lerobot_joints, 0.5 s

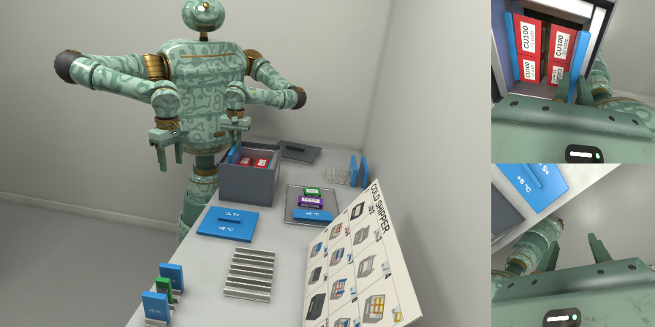R joints 117 66 -123 116 121 -91 53, 397 -331 1092, 0 0 -100, 36 -93 0, 56. L joints 72 9 -83 113 116 -125 96, 302 -26 1048, -1 -1 -100, -76 -65 1, 16. Torso joints 440. Base. Camera 1199 -641 1498, -72 54 -44, 59 81 2
{"right_j1.pos": 117.0, "right_j2.pos": 65.6, "right_j3.pos": -122.9, "right_j4.pos": 115.9, "right_j5.pos": 120.8, "right_j6.pos": -90.7, "right_j7.pos": 52.6, "right_grip.pos": 51, "left_j1.pos": 71.5, "left_j2.pos": 8.9, "left_j3.pos": -83.1, "left_j4.pos": 113.2, "left_j5.pos": 115.9, "left_j6.pos": -125.2, "left_j7.pos": 95.9, "left_grip.pos": 14, "t1.pos": 440.4, "forward.pos": 0.0, "left.pos": 0.0, "turn_left.pos": 0.0}

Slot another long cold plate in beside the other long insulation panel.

{"right_j1.pos": 117.1, "right_j2.pos": 65.7, "right_j3.pos": -122.9, "right_j4.pos": 116.0, "right_j5.pos": 120.9, "right_j6.pos": -90.8, "right_j7.pos": 52.7, "right_grip.pos": 51, "left_j1.pos": 66.1, "left_j2.pos": 9.2, "left_j3.pos": -83.3, "left_j4.pos": 111.8, "left_j5.pos": 110.0, "left_j6.pos": -125.0, "left_j7.pos": 93.2, "left_grip.pos": 10, "t1.pos": 439.8, "forward.pos": 0.1, "left.pos": -0.1, "turn_left.pos": 0.0}
